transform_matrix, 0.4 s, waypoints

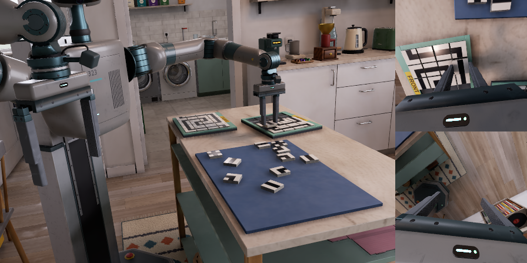R 398 -450 259, 0 0 -100, 0 -100 0, 128. L 496 555 51, 0 -1 -100, -68 -73 1, 47. Base. Camera 913 -889 509, -45 84 -31, 89 45 -7
right matrix: 1.000 0.001 0.002 0.398 0.001 -1.000 -0.001 -0.450 0.002 0.001 -1.000 0.259; gripper: 0.128
left matrix: 0.730 -0.683 -0.004 0.496 -0.683 -0.730 -0.005 0.555 0.001 0.007 -1.000 0.051; gripper: 0.047
base: 0.000 0.000 0.000

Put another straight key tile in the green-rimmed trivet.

right matrix: 1.000 0.001 0.001 0.398 0.001 -1.000 -0.001 -0.450 0.001 0.001 -1.000 0.259
left matrix: 0.731 -0.683 0.002 0.495 -0.683 -0.731 0.002 0.555 0.000 -0.003 -1.000 0.038; gripper: 0.037
